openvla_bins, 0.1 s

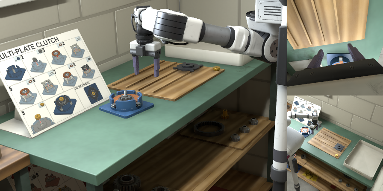R 12 -89 1845, 5 94 35, 85 14 -50, 78. Base. Camera 649, -6 -94 -35

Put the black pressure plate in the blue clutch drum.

138 123 144 127 123 126 181 128 128 128
